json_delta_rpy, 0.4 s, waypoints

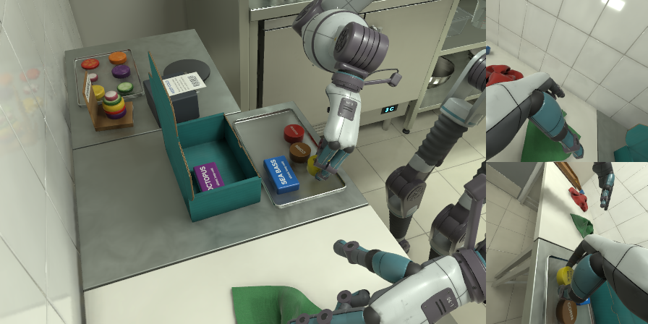R 554 -43 43, 23 -19 -95, 66 75 0, 26, tips 21 25 153, 22 89 154, 9 54 87. L 798 227 168, 34 -77 -54, -91 -41 1, 83, tips 21 14 152, 22 -126 154, 8 -54 93. Base. Camera 1026 397 670, -37 -60 -71, -85 53 -1

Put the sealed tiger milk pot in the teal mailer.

{"right": {"position": {"x": 24.3, "y": -21.1, "z": 71.0}, "rotation": {"roll": 0.0, "pitch": -0.1, "yaw": -8.6}, "grip": 0.09, "thumb": {"thumb_x": 0.8, "thumb_y": 10.3, "thumb_z": -1.8}, "index": {"index_x": 1.0, "index_y": -11.3, "index_z": -1.9}, "middle": {"middle_x": 0.0, "middle_y": 0.0, "middle_z": -6.0}}, "left": {"position": {"x": -0.1, "y": 0.2, "z": -0.1}, "thumb": {"thumb_x": 0.0, "thumb_y": -0.3, "thumb_z": 0.1}, "index": {"index_x": -0.2, "index_y": -4.0, "index_z": -1.5}, "middle": {"middle_x": 0.0, "middle_y": 0.2, "middle_z": 0.6}}, "base": {"forward": -0.1, "left": 0.0, "turn_left": 0.0}}
